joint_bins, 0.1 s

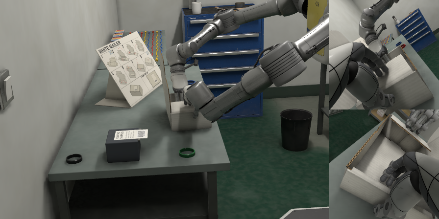R joints 60 45 -70 91 97 -54 -45, 634 -118 900, 0 -6 -100, -4 100 -6, 50, tips 13 17 134, 25 83 134, 6 82 135, -12 80 131. L joints 62 57 -95 92 4 29 58, 602 87 966, 6 -49 -87, -10 86 -49, 49, tips 13 -18 134, 25 -84 136, 6 -82 135, -11 -84 131. Torso joints 815. Base. Camera 686 1708 1580, 2 -94 -35, -100 1 -6

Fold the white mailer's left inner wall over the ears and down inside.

128 128 128 128 128 128 128 86 128 128 128 128 128 128 128 128 128 128 128 128 142 125 112 128 123 123 141 122 128 128 128 128 128 128 128 128 128 128 128 128 128 128 128 128
